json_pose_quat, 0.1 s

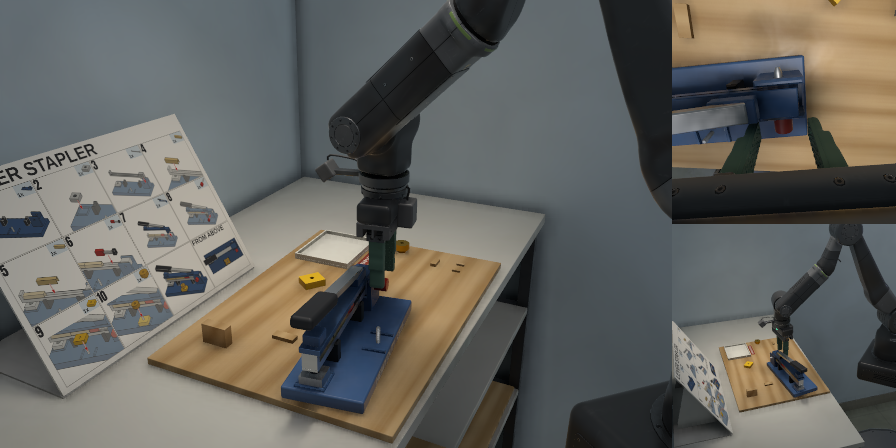R 468 233 927, 0 0 -100, 80 -60 0, 47. Base. Camera -324 558 1349, 88 -28 -38, -31 -95 -1
{"arm": {"position": [0.468, 0.233, 0.927], "rotation": [0.001, -0.896, -0.444, 0.000], "gripper": 0.047}, "base": [0.000, 0.000, 0.000]}

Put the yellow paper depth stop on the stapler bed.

{"arm": {"position": [0.479, 0.239, 0.963]}}
